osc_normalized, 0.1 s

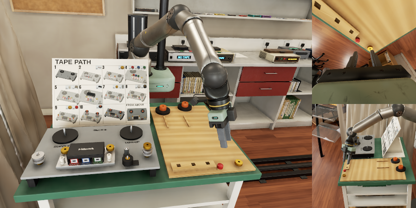R 731 231 106, 25 26 -93, -75 66 -1, 39. Base. Camera 1234 -108 509, -88 17 -45, 16 99 5

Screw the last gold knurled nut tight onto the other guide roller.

[0.011, 0.086, -0.083, 0.040, -0.031, -0.007, 0.30, 0.000, 0.000, 0.000]
